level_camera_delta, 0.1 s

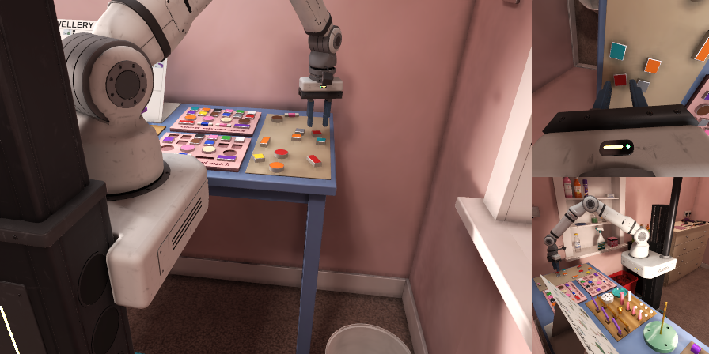R 154 404 1100, 0 100 -1, -99 0 -12, 33. Base. Camera 1229, 1 47 88, 100 -2 0

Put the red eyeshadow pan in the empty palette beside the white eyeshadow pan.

R500500500500499500500 B500500500
